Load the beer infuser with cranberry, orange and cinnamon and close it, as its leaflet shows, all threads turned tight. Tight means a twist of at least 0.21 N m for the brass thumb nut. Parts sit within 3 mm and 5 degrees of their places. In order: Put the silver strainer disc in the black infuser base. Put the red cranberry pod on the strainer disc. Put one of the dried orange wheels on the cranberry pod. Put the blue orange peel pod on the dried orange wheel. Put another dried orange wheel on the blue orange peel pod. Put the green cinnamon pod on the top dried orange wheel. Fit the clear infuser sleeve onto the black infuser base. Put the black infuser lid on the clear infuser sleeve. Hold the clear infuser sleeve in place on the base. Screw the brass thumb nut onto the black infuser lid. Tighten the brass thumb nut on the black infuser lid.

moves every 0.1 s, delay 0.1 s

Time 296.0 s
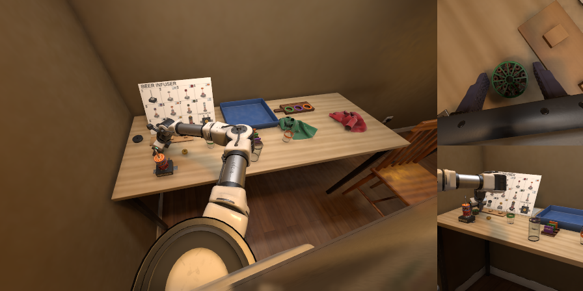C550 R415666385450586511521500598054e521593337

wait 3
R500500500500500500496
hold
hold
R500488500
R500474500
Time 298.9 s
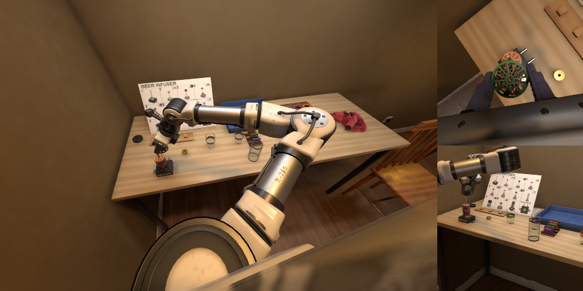C550 R440621353450586511521500598049e555563318

R481502503
R489503502
R495505501
R498506501
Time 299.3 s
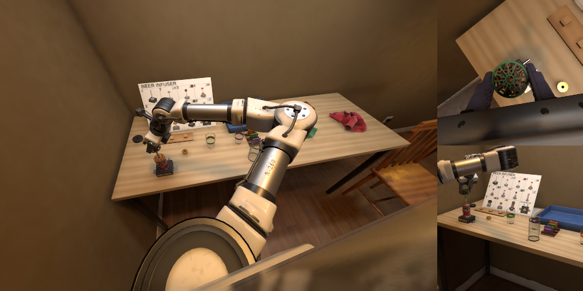C550 R432622354450586511521500598049e547563324

R500508500
R500512500
R500517500
R500524500
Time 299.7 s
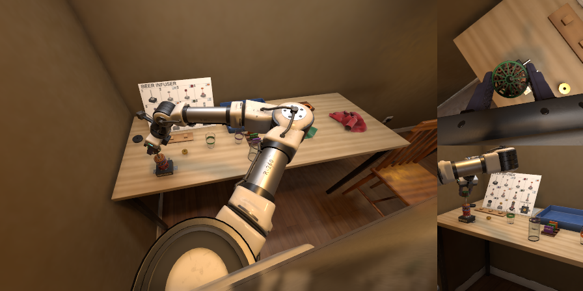C550 R432627354450586511521500598049e547566325

R500528500
R500524500
R500516500500500500517
R500508500
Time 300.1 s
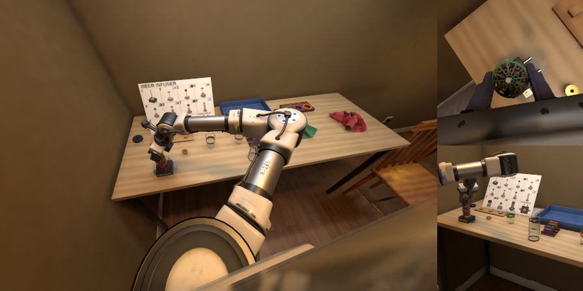C550 R432636354450586511521500598049e547570325

R500503500
hold
hold
hold
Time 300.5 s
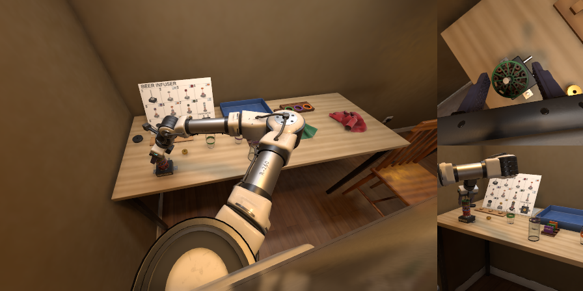C550 R432639354450586511521500598066e546571326

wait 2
R503488501
R508477502500500500518
R524476504
R541480506
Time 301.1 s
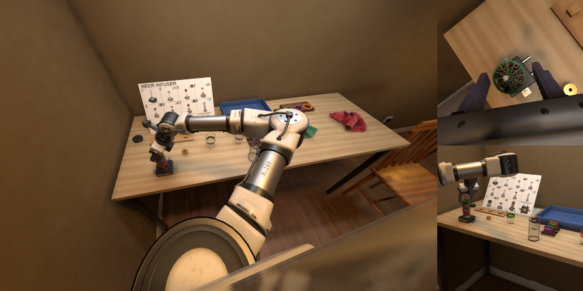C550 R433634355450586511521500598066e548569324

R551486508
R553491509
R554495509
R555497509
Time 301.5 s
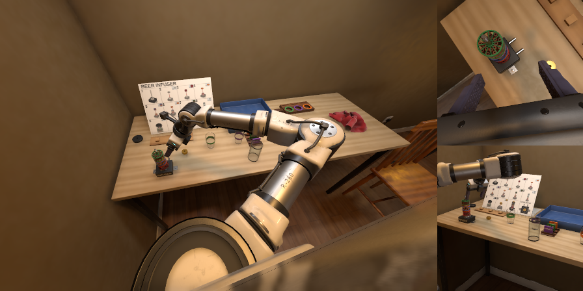C550 R453627358449586511521500598084e563568312

R555498509
R554499509
R554499509
R555500509
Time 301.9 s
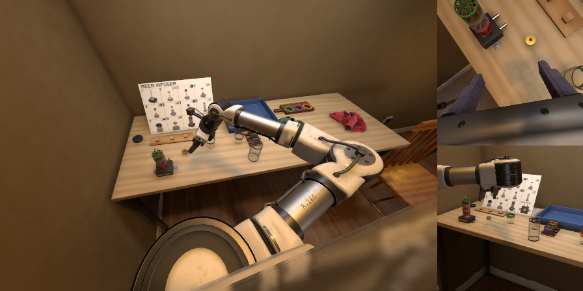C550 R480626362449585511521500598084e577573293

R555500510
R554499510
R554499509
R554500509
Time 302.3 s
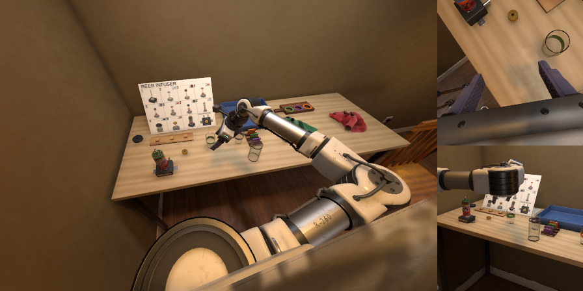C550 R501626366449585511521500598084e581576285

R555501509
R555502509
R554502509
R552504508
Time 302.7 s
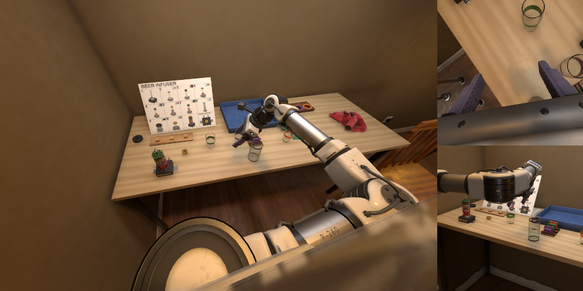C550 R529626370449585511521500598084e584580278

R545506507
R537508506
R525511505
R514512503
